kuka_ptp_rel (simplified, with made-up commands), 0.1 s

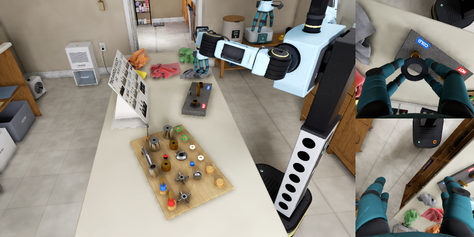R joints -21 133 52 114 -45 92 142, 363 -194 368, 0 0 -100, 0 100 0, 112, tips 19 -66 131, 19 66 131, -19 66 131, -19 -66 131. L joints 98 16 -105 66 102 -81 22, 564 81 143, 0 0 -100, -90 43 0, 38, tips 19 27 131, 19 -28 131, -19 -27 131, -19 28 131. Torso joints 729. Base. Camera -259 1073 767, 58 -55 -61, -71 -70 -4

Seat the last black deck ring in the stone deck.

L: PTP_REL {A1 -1.46, A2 -0.21, A3 -0.40, A4 -0.38, A5 -0.84, A6 1.27, A7 -0.02}
L: GRIP(23.2)
